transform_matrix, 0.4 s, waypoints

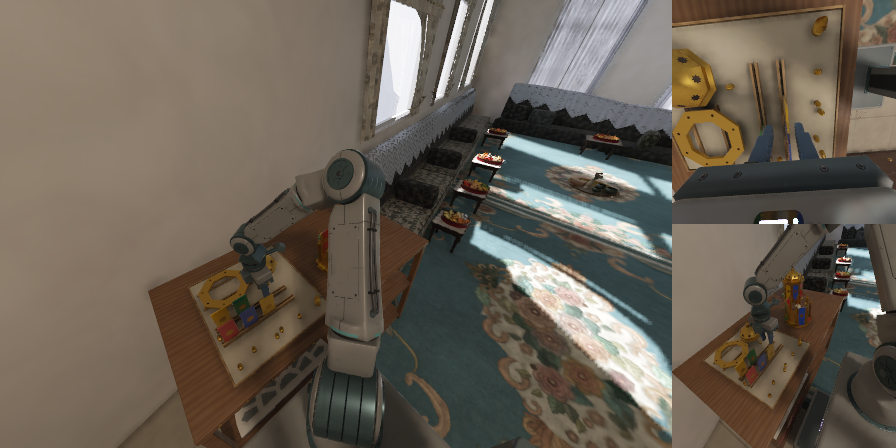R 482 -14 162, 0 0 -100, -100 0 0, 30. Base. Camera -13 122 795, 58 -54 -61, -68 -74 1
matrix: -0.002 -1.000 0.000 0.482 -1.000 0.002 -0.004 -0.014 0.004 0.000 -1.000 0.162; gripper: 0.030
base: 0.000 0.000 0.000

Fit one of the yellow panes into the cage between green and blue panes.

matrix: -0.001 -1.000 0.002 0.482 -1.000 0.001 -0.003 -0.014 0.003 -0.002 -1.000 0.105
